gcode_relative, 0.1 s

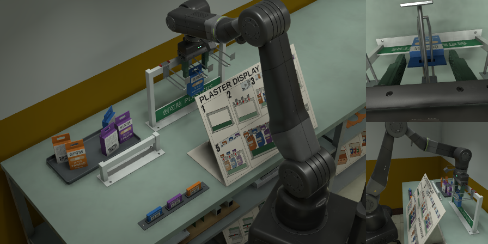R 543 -240 186, 0 0 -100, 36 93 0, 70. Base. Camera -204 1121 1363, 37 -64 -67, -87 -49 -2

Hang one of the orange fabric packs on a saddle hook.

G91 G1 X0.0 Y0.1 Z6.6
